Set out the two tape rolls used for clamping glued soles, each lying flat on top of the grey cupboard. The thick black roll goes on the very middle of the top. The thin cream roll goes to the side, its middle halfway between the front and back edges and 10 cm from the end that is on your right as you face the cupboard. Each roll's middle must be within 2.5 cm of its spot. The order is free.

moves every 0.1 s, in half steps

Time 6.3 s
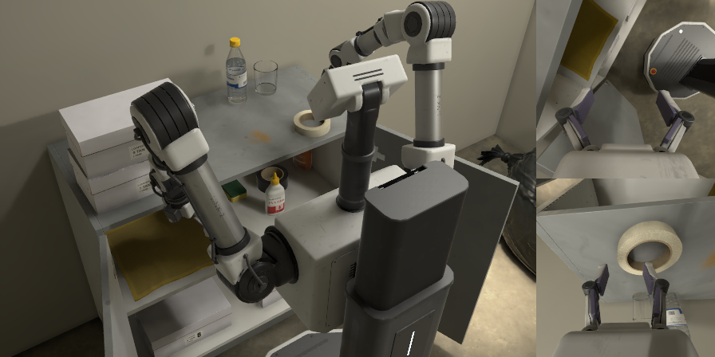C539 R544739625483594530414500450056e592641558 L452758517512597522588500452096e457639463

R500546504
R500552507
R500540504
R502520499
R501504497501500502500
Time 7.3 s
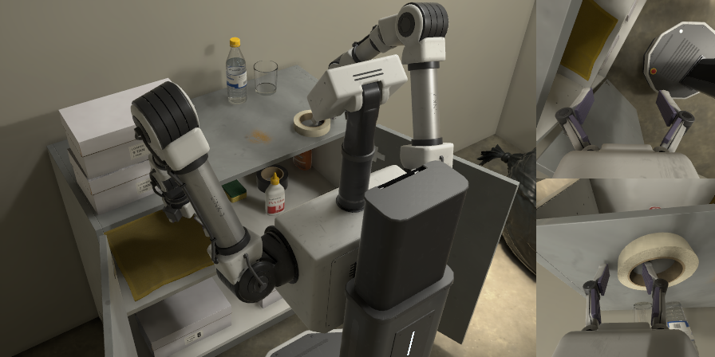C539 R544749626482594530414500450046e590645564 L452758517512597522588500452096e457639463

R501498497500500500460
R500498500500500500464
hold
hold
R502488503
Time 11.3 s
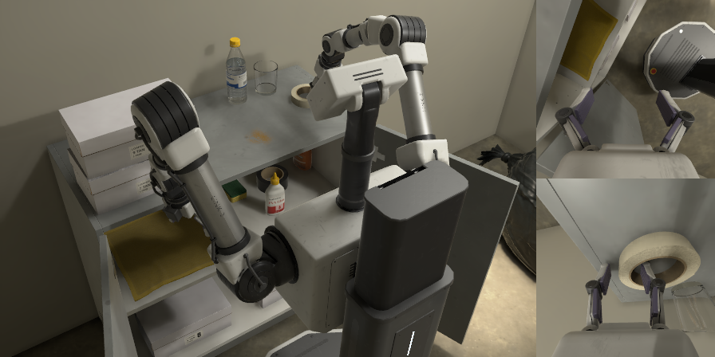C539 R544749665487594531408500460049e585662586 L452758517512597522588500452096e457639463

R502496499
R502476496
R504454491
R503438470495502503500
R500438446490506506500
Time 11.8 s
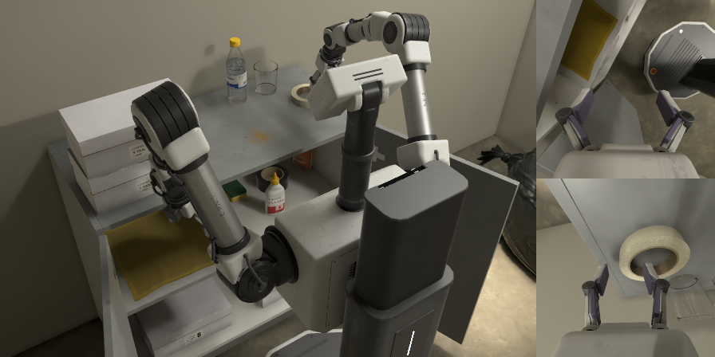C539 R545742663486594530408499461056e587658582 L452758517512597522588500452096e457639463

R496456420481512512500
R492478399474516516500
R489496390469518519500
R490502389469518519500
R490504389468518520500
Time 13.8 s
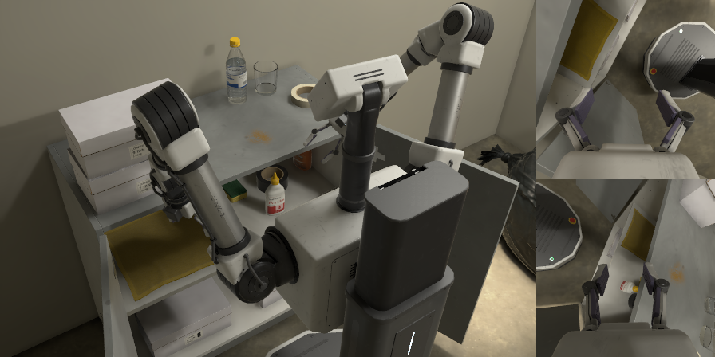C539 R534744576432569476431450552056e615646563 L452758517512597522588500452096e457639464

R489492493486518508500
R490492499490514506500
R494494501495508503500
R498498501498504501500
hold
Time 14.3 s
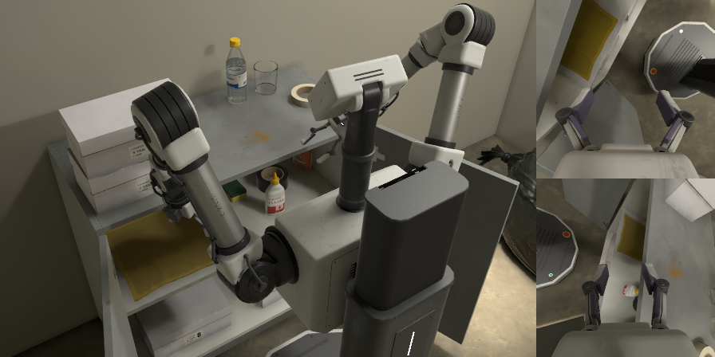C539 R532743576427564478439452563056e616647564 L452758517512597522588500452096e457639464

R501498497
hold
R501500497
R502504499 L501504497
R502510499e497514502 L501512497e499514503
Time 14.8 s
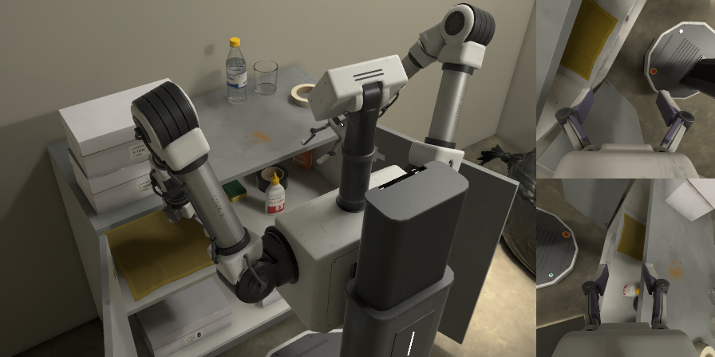C539 R532743576426564478439452563056e616647564 L452758517512597522588500452096e457639464

R500518500e497522499 L500520500e501522502
R499526498e496528498 L500526500e502530499
R501530497e497532499 L499530498e500534500
R501536497e498538501 L501536497e500540500
R501544497e498544504 L501544497e498544504
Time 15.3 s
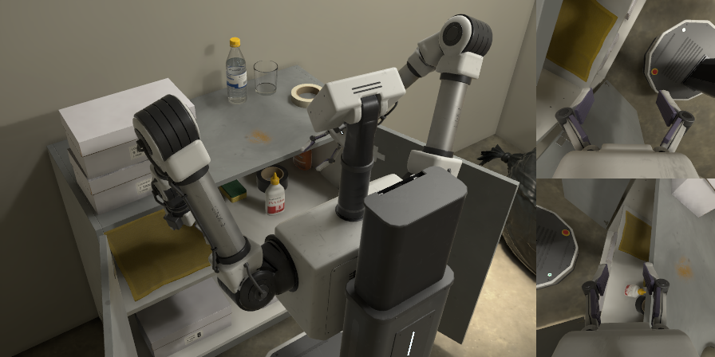C539 R532750576426564478439452563056e616654564 L452765517512597522588500452096e457647464

R502550499e495548508 L502550499e495548508
R502556499e494550513 L500556500e491550512
R500548500e495548508 L499548498e495548508
R499544498e495544503 L501544497e497544502
R501540497e496542500 L501540497e500544500
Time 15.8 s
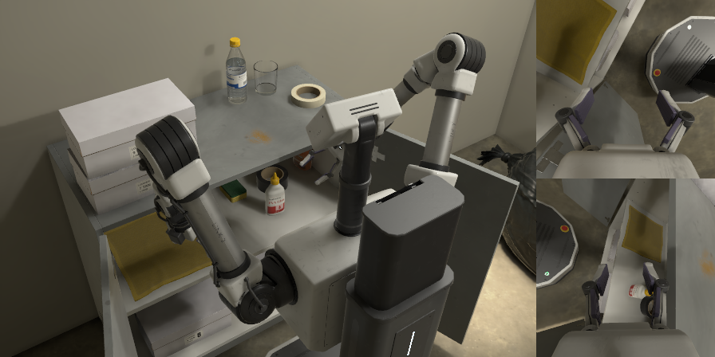C539 R532763576426564478439452563056e616666565 L452778517512597522588500452096e455659465

R501542497e498542501 L501542497e499544503
R502542499e498544501 L500542500e499544503
R501540497e497542499 L502540499e501542502
R501540497e497542502 L501542497e499544503
R501540497e497542502 L501540497e498544501
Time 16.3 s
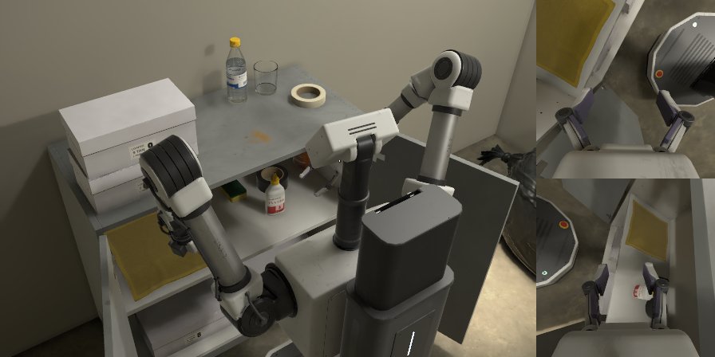C539 R532774576426564478439452563056e616677565 L453789517512597522588500452096e456670465

R500540500e498542501 L499540498e498542501
R500538500e497542499 L500538500e500542500
R502540499e497542499 L500540500e500544500
R501542497e497544502 L499542498e499544503
R501544497e497544502 L501544497e498544504
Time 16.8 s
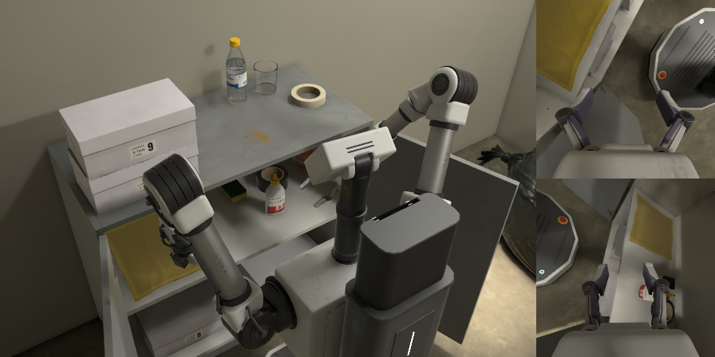C539 R532785576426564478439452563056e616688565 L452800517512597522588500452096e455680465

R500542500e497544502 L501542497e499544503
R500540500e498542501 L502540499e501542502
R502540499e498544501 L502540499e500544500
R501540497e497542499 L499540498e500544500
R501540497e497542499 L499540498e500544500
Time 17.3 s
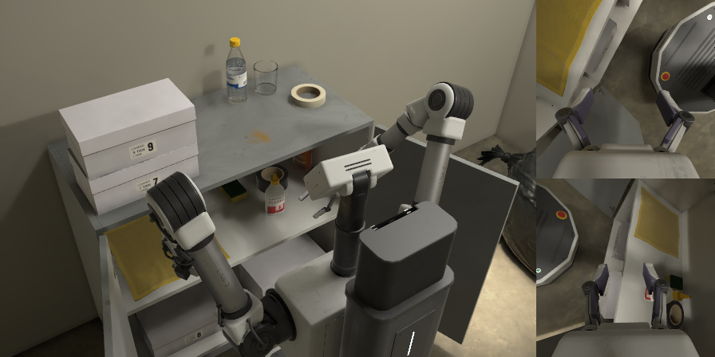C539 R532796576426564478439452563056e616699565 L452811517512597522588500452096e456691465

R499542498e497544502 L499544498e498544504
R500544500e498546504 L502544499e498546504
R500542500e498544501 L502542499e501544502
R502542499e498544501 L502542499e501544502
R502540499e498544501 L499542498e498544501
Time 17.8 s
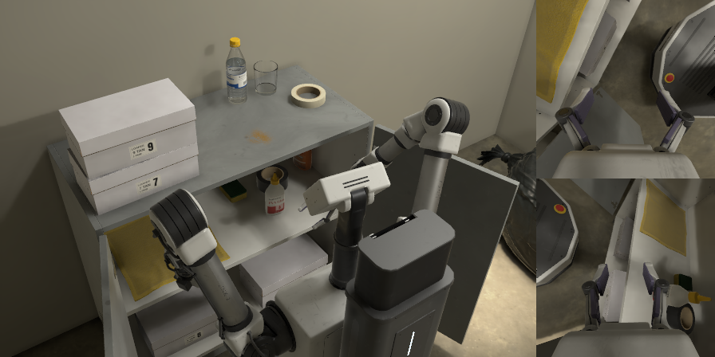C539 R532807576426564478439452563056e616710565 L453822517512597522588500452096e456703465

R502542499e498544504 L499544498e497544502
R499540498e497542502 L499540498e498542501
R499542498e497542502 L502540499e499544503
R501542497e497544502 L500540500e501544502
R502542499e498544501 L500542500e499544503
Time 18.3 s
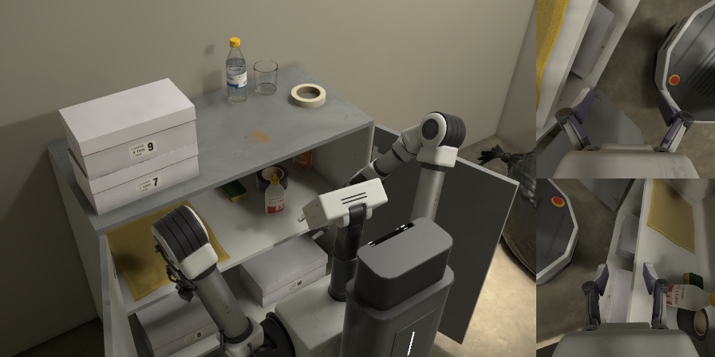C539 R532818576426564478439452563056e615721565 L452833517512597522588500452096e456714465

R502540499e500544500 L499542498e500544500
R500540500e497544499 L501542497e500544500
R500540500e497542499 L502540499e500544500
R500542500e497544502 L500542500e499544503
R502542499e498544501 L500542500e499544503
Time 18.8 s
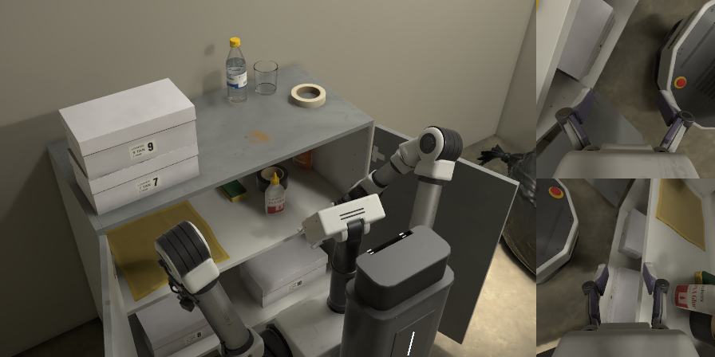C539 R532829576426564478439452563056e616733565 L452844517512597522588500452096e456725465

R501542497e498544501 L499542498e498544501
R501540497e498542501 L501542497e500544500
R499538498e499542498 L502538499e502542499
R500532500e500540493 L500532500e506540494
R500526500e500532493 L500524500e506534494
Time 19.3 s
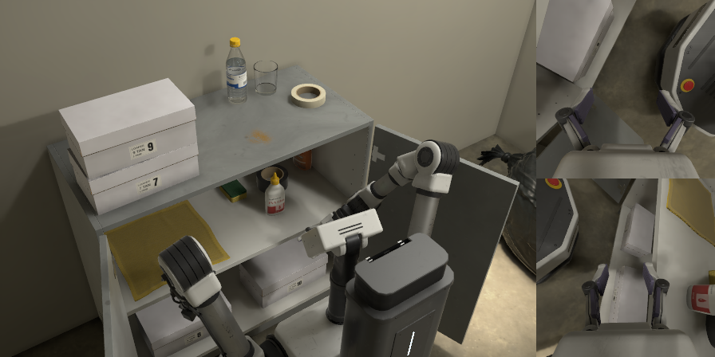C539 R532839576426564478439452563056e616743564 L453854517512597522588500452096e456735464

R502518499e501524497 L499520498e502524496
R502512499e498514501 L499512498e498514501
hold
hold
L502500499
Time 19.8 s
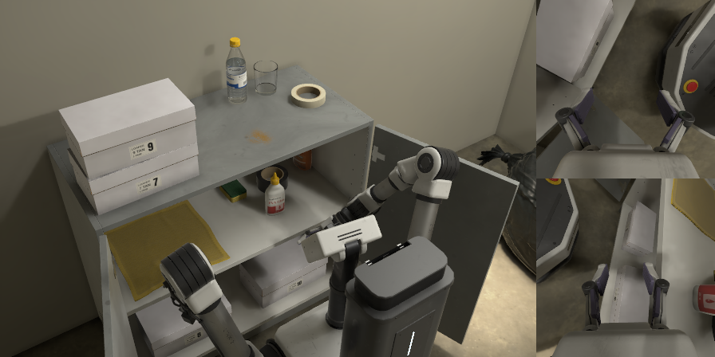C539 R532842576426564478439452563056e616746564 L452857517512597522588500452096e457739463

hold
hold
hold
R490488513498506504500
R479476527493514507500
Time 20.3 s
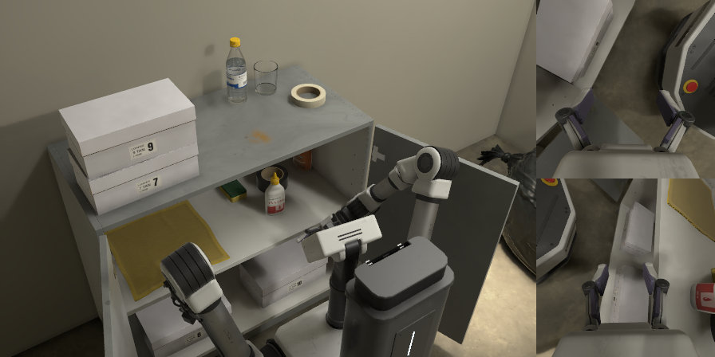C539 R531841577425563480442452565056e616746564 L453857517512597522588500452096e457739464

R473466540490522511500
R471462548490526513500
R474462556490530513500
R479466558490532513500
R486470561491534512500
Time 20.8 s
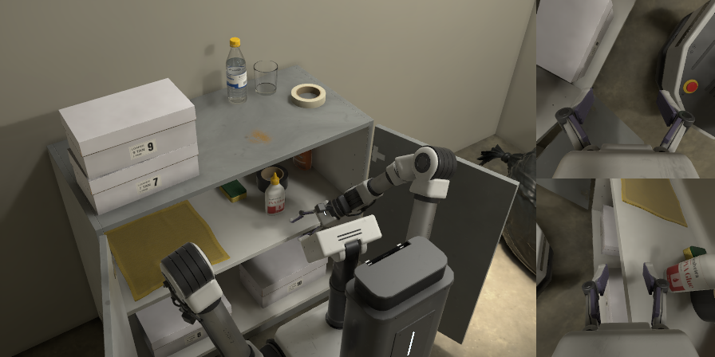C539 R524832591416553494465454582056e614746563 L452857517512597522588500452096e457739464

R489474563492534510500
R495478564495534508500
R499482564496536505500
R505484565496538505500
R508486566497536502500
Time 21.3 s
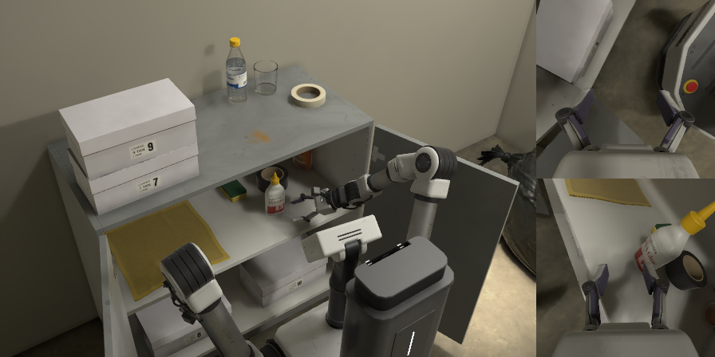C539 R524828608415549518494458590056e615746564 L452857517512597522588500452096e457739464

R511488568498536501500
R511488568498536501500
R512486570497536502500
R513484572497536502500
R510480574495536503500
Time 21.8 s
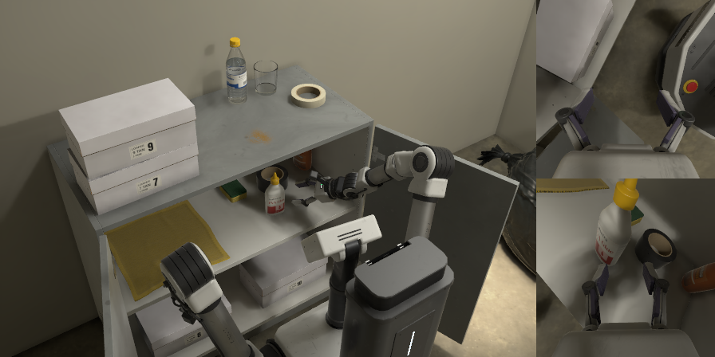C539 R526825626423549541523461589056e613746564 L452857517512597522588500452096e457739464

R504478575493536504500
R495476576492534510500
R486476572490532513500
R479480569487528517500
R472484569486526520500
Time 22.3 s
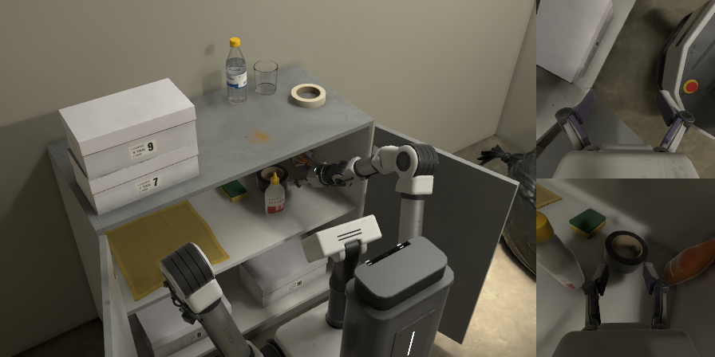C539 R524820644431546556550474583056e602746566 L452857517512597522588500452096e457739464

R469494568486524523500
R469504564486522523500
R473514559485520521500
R478520551486516520500
R482522539491512515500
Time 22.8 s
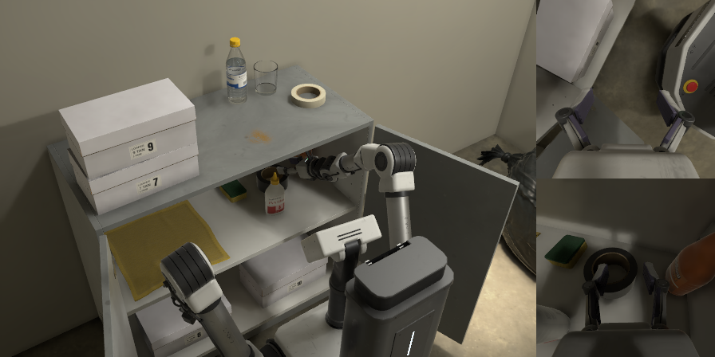C539 R517823660433542561566496575056e590751574 L452858517512597522588500452096e457739464

R487522529493510511500
R492512517
hold
hold
hold
R501500497
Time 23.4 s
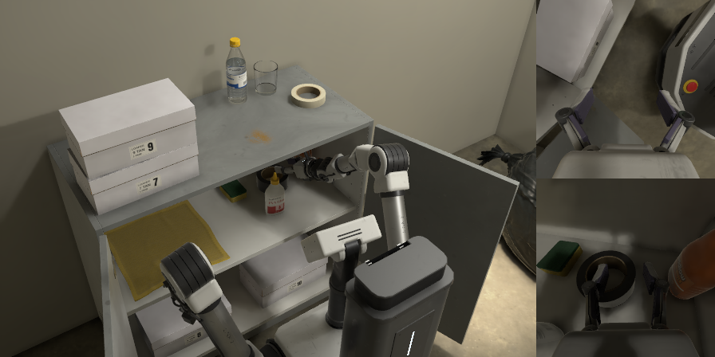C539 R515825663434541563569500573056e586754577 L452857517512597522588500452096e457739463

hold
hold
R496512512495500496500
R489526523489500490500
R487532524488500488500
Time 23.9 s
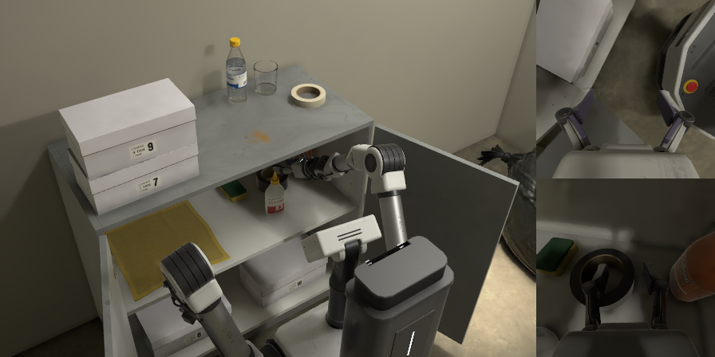C539 R514829666436547561569500573056e584756579 L452858517512597522588500452096e457739464

R489526516491502489500
R492520510493502493500
R494514506494500494500
hold
R500500500
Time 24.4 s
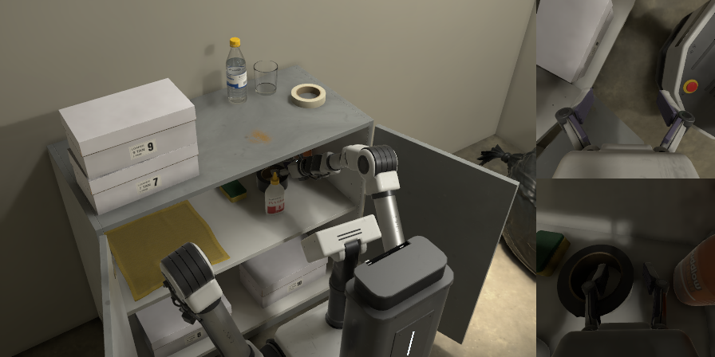C539 R512834668438553558569500572056e579759581 L452857517512597522588500452096e457739463

hold
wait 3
R502498499500500500460
R502498499500500500460
R502498499500500500460
R499498498500500500471
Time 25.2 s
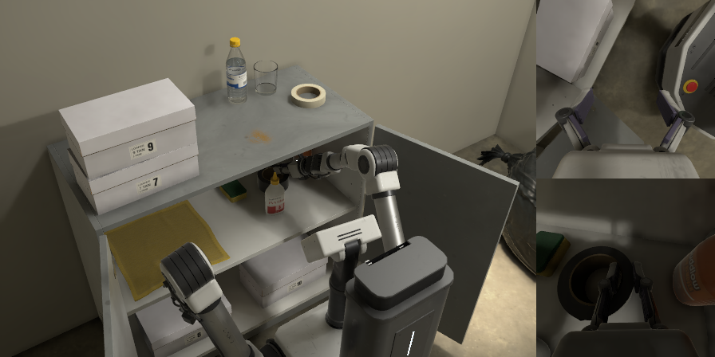C539 R512833668438553558569500572022e579759581 L452857517512597522588500452096e457739463

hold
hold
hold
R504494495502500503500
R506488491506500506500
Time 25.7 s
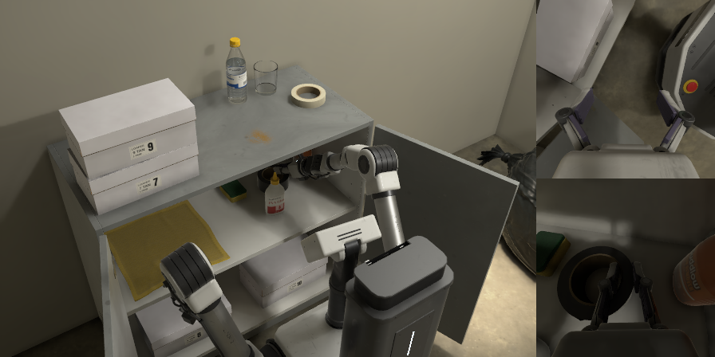C539 R512833668438552559569500572022e580758581 L452858517512597522588500452096e457739464

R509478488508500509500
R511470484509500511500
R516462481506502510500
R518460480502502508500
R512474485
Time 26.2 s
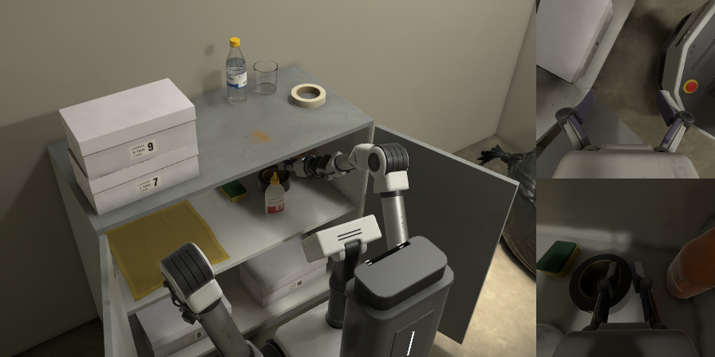C539 R516825664435544562570502572023e586754578 L453857517512597522588500452096e457739463

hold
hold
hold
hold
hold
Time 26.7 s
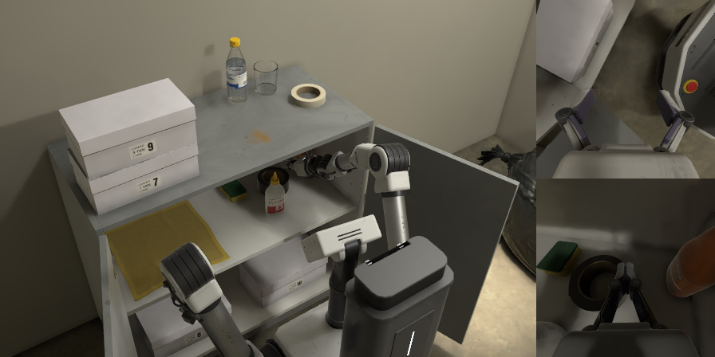C539 R516825663435544562570502572000e587753577 L452858517512597522588500452096e457739464

hold
hold
R502498499500500500540
R502498499500500500540
R499498498500500500540
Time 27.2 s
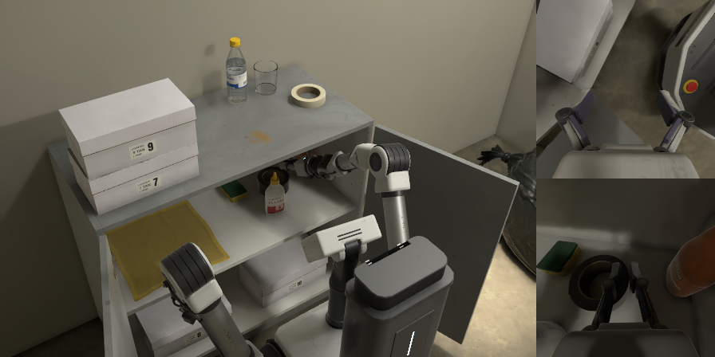C539 R516825663435544562570502572025e587753577 L452857517512597522588500452096e457739464

R499498498500500500540
R500498500500500500518
R502498499
hold
R496508498498498497500
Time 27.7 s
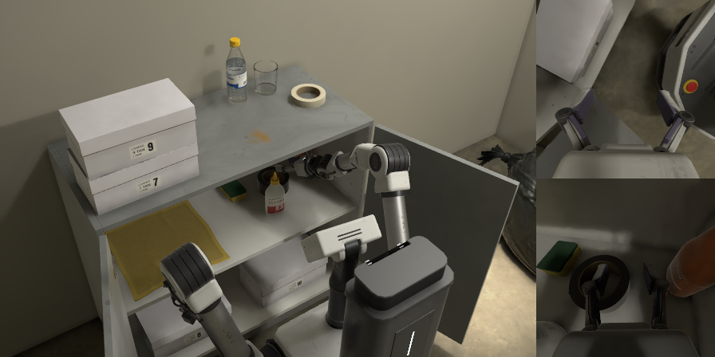C539 R516825663435544562570502572056e587753577 L452857517512597522588500452096e457739464

R487524498495496491500
R484534501493496488500
R487534501493496488500
R492526502495496491500
R495518503496496493500
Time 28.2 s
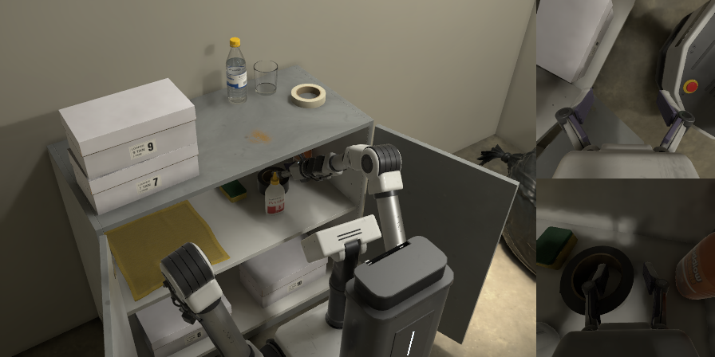C539 R513833664437553557567500574056e581756579 L452858517512597522588500452096e457739464

R498508501
R500502500
hold
hold
R502498499500500500476
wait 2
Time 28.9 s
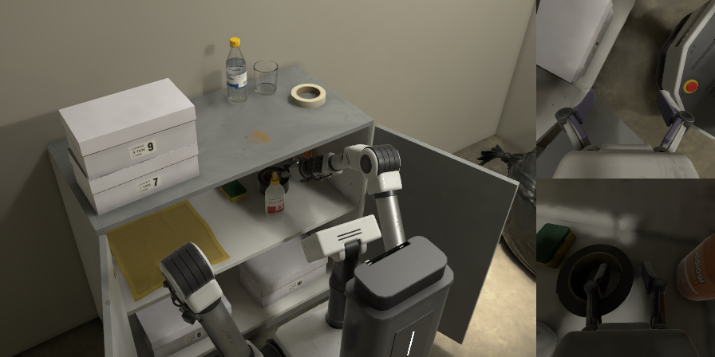C539 R513834664437554556566500575043e581757580 L452858517512597522588500452096e457739463

hold
hold
R506500494497498499500
R514500484496496498500
R517500482495494496500
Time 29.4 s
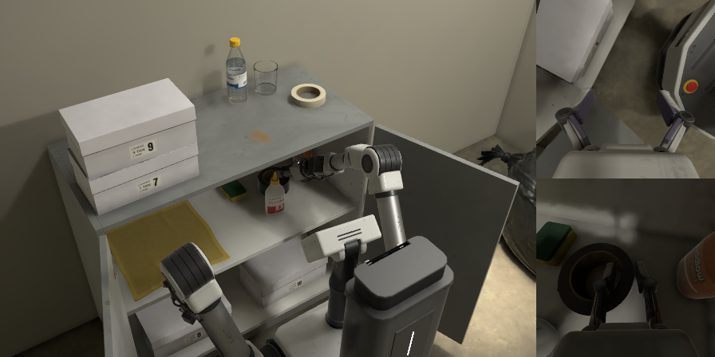C539 R514834663437556554566500576032e582756580 L452858517512597522588500452096e457739464

R516502483494492494500
R513504487493492493500
R511506491493494493500
R510506494492498491500
R511506495494500490500
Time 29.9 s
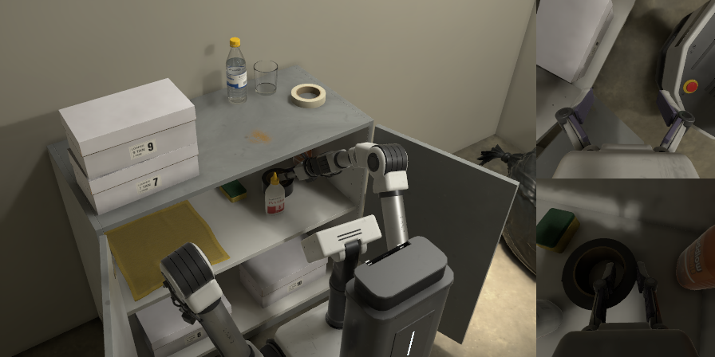C539 R517834660438562548562501579032e586755579 L452857517512597522588500452096e457739464

R511506495494500490500
R514506496493502493500
R518506496493504493500
R520504495492506491500
R522504494494508490500
